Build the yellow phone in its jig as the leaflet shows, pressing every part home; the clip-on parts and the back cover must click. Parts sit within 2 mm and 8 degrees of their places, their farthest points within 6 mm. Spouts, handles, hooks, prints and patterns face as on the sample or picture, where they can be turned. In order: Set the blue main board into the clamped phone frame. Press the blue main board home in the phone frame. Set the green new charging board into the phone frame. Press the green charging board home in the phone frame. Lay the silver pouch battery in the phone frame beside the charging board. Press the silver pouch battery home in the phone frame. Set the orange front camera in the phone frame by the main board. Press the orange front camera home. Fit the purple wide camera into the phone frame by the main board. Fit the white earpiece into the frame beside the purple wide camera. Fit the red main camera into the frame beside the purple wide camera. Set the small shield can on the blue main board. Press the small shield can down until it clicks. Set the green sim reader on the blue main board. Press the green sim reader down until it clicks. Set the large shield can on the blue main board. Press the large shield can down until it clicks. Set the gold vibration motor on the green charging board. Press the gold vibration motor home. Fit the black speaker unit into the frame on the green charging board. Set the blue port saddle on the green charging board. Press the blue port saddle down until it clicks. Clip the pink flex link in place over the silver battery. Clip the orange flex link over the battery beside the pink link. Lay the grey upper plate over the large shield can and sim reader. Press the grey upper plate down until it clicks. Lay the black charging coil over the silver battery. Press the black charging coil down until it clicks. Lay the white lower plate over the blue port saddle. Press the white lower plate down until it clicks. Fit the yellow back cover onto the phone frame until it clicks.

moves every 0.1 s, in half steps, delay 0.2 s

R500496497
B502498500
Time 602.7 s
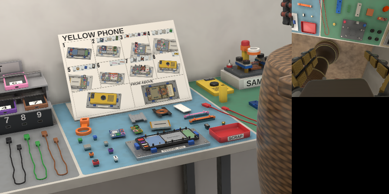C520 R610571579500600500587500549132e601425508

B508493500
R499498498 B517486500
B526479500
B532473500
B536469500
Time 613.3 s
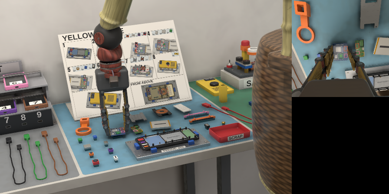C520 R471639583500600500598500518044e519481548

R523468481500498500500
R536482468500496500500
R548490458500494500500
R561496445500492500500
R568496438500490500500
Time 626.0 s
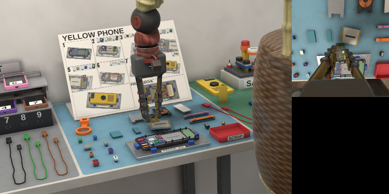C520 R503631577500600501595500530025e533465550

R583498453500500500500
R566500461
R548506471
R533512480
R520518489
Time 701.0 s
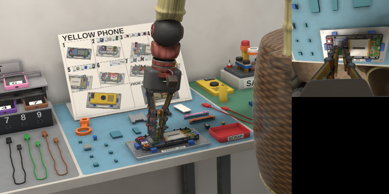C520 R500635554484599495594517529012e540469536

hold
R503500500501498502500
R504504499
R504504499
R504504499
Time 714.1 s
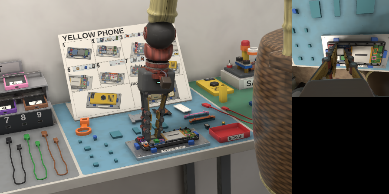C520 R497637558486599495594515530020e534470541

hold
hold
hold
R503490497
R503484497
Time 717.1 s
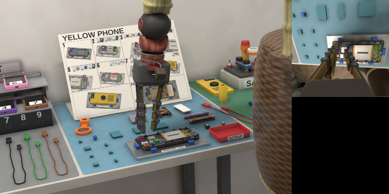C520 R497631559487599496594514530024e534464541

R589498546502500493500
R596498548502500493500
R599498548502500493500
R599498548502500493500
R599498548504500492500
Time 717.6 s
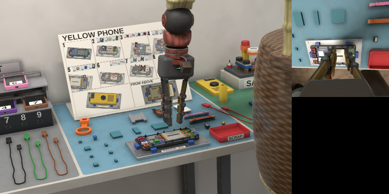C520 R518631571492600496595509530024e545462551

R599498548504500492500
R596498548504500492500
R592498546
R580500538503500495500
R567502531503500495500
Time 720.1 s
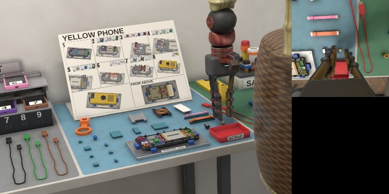C520 R552637589500600500595500530024e561466571

R503516497501500502500
R502514499
R502510499
R502506499
hold
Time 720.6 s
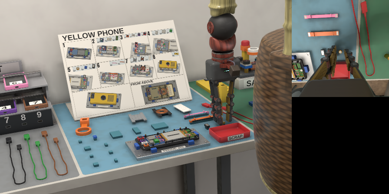C520 R552641588500600500595500530024e560469572

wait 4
R503496497
hold
hold
hold
R502498499500500500484
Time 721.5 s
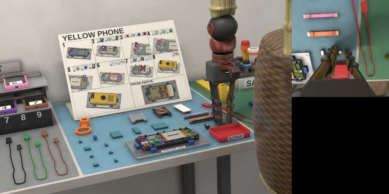C520 R552642588500600500595500530024e560470573

hold
hold
hold
R502496499
hold
hold
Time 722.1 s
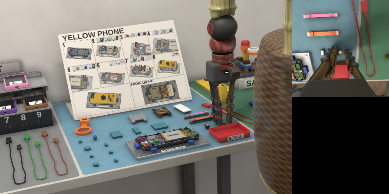C520 R552642588500600500595500530023e560470573

hold
hold
hold
R502486499
R502472499
R499454498
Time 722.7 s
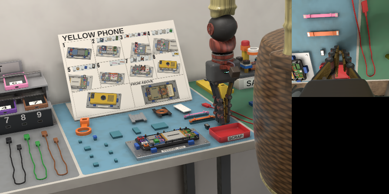C520 R552642588500600500595500530008e560469572

R498448494
R489456483500500503500
R477470472498500504500
R460486455496500508500
R446492441496500511500
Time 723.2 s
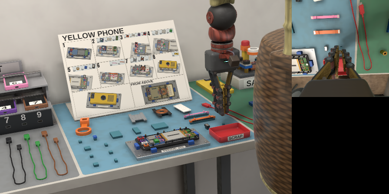C520 R551633587499600500595501530008e561461568

R435496424496500514500
R429496416496500517500
R435498421494500515500
R445498436496500514500
R462506456496500511500
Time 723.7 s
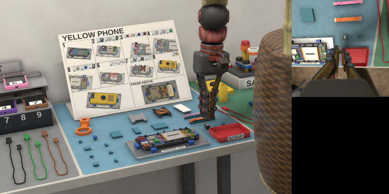C520 R535631570489599497595511530008e559462547

R473514470496500508500
R489520483
R496518495
R502510499
hold
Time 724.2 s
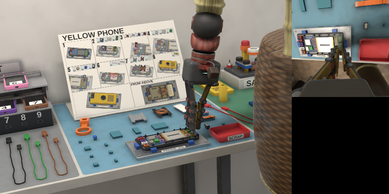C520 R527635561483598495594517530008e559468540

hold
hold
hold
R503500500
R503502500
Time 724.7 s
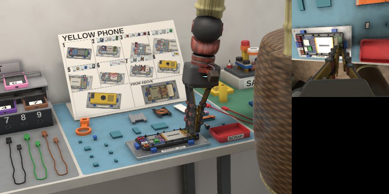C520 R527636561483598495594518529008e559468540

R504504499
R504504499
R504504499
R502502499
R502500499
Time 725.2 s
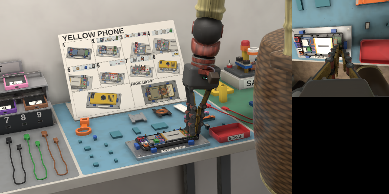C520 R527637561483598495594518529008e559470540

hold
hold
hold
R503496500501500502507
hold
hold
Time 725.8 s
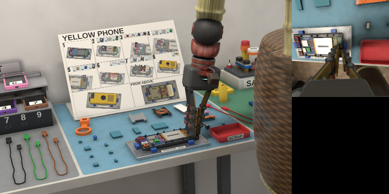C520 R527637561483598495594518530008e560470540

R503498497
hold
hold
hold
hold
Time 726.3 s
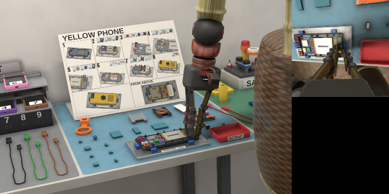C520 R527637561482598495594518530015e560470540

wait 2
R503490500
R502484499
R496482498
R491486495
R485492494
R484498493499500498500
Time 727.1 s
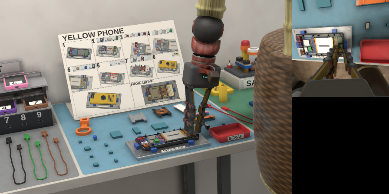C520 R526635561482598495594518529015e560468539

R489502496
R494504499
R499506498
R500506497
hold
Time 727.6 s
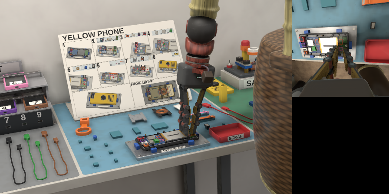C520 R523636560483598495594517529015e556469540

hold
R503502497
R503500497
hold
hold
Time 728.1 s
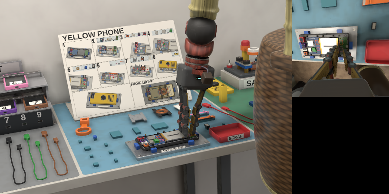C520 R523636560483598495594517529015e556469540

R503490497498500501509
R504480499
R505470503500500500500
R510468510502500499500
R523478522503500495500
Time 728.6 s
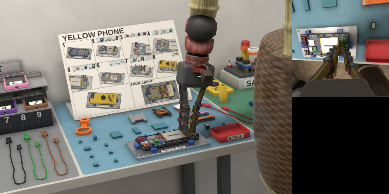C520 R523633560483598495594518529017e557466540

R535490539502500490500
R548498559504500486500
R554500569504500483500
R555500566506500485500
R549502556504500486500
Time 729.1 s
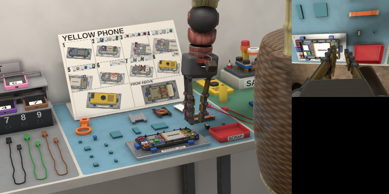C520 R531631571492600497595509530024e554461552

R537510539504500489500
R526522525
R517528512502500496500
R511524504
R506516498
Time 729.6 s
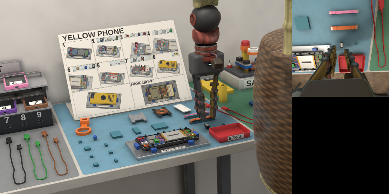C520 R539634581499600499595501530024e550461566

hold
hold
hold
R503502500
R503508500
R502514499
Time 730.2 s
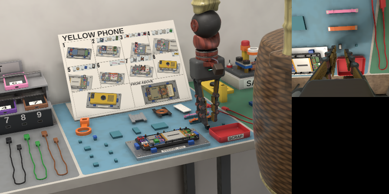C520 R540637581500600500595500530024e548465570

R502516499
R502514499
R503508500
hold
R503500497
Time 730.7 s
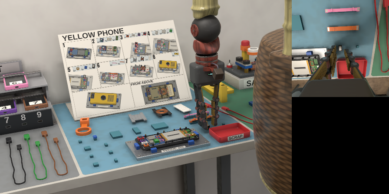C520 R539641581500600500595500530024e547468571

hold
hold
hold
R503496500501500502484
hold
R503496500500500500500
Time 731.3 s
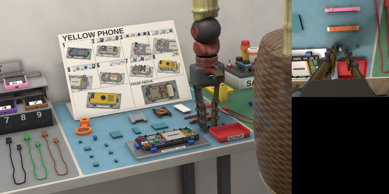C520 R539641581500600500595500530024e547469571

hold
hold
hold
hold
hold
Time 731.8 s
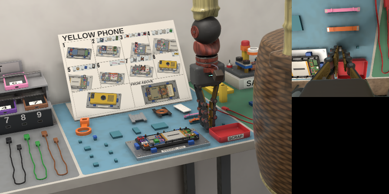C520 R539641582500600500595500530011e547469571

R502498499500500500497
hold
hold
hold
hold
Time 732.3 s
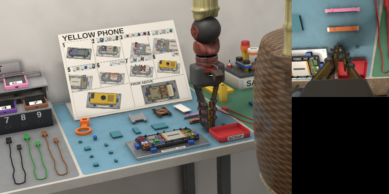C520 R539641582500600500595500530010e547469571

hold
hold
R504486499
R504472499
R500456500
R497450497501500502500
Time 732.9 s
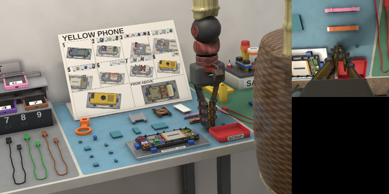C520 R540639581500600500595500530010e547467571

R490456488500500503500
R481470477499500506500
R467486463498498510500
R456492453497498515500
R454496447497498515500
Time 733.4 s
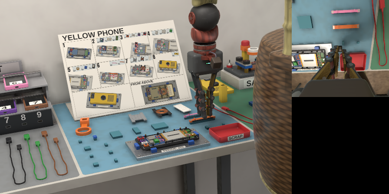C520 R535631578497600500595503530010e550460560

R456498453499498514500
R468506464499498511500
R478512477498500510500
R490516488
R498516494
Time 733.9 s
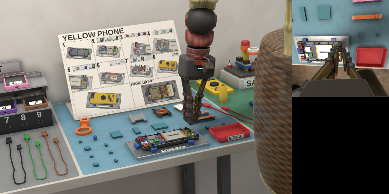C520 R525632567486599499594513531010e555465544

hold
R504502499
hold
hold
hold
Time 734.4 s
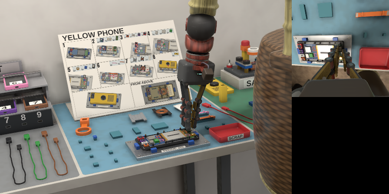C520 R525635567485599498594515531010e556467543

R502500499
R500504497499500498500
R500506497
R502506499
R503504500
R504502499
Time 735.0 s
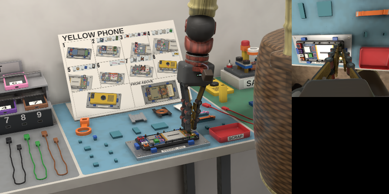C520 R524636567486599498594514531010e555468544

hold
hold
R502498499500500500505
hold
hold
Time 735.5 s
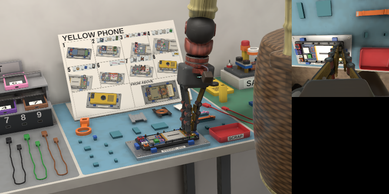C520 R524637567486599498594514531010e555469545

hold
hold
hold
hold
hold
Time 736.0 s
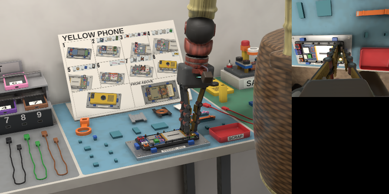C520 R524637567486599498594514531015e554469545

hold
R504490499
R502484499
R496484501
R488488505498500501500
R484496506497500500500
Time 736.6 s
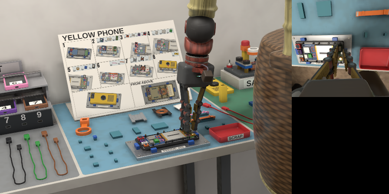C520 R524635567486599498594514531015e554467544

R481498508497502500500
R487502503
R493504501
R500506497498500501500
R502508499
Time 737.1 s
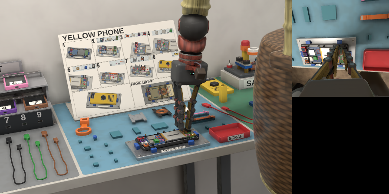C520 R520636568487599496594514530015e551468547

hold
R500506497500500500500
R500504497
hold
hold
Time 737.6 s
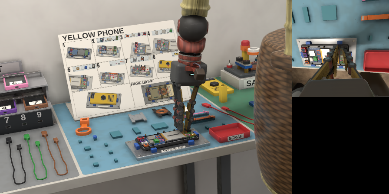C520 R520636568487599496594514530015e550468547

R502506499
R500510497
R500514497
R499518496
hold
